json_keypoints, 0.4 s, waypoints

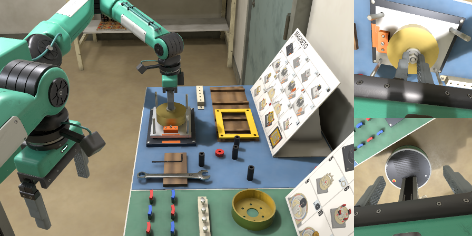R 404 -129 284, 0 0 -100, 0 -100 0, 110. L 374 490 88, 0 0 -100, -32 95 0, 16. Base. Camera 730 -471 731, -27 78 -57, 95 31 -2
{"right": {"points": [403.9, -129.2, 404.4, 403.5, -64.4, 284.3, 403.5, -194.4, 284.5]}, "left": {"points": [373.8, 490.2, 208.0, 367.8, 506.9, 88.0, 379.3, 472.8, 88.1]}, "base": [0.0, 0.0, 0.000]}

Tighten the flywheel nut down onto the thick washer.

{"right": {"points": [403.9, -129.5, 404.4, 403.6, -64.6, 284.4, 403.6, -194.6, 284.4]}, "left": {"points": [374.1, 490.7, 208.9, 358.6, 509.9, 88.7, 390.4, 470.1, 89.1]}, "base": [0.1, 0.0, 0.000]}
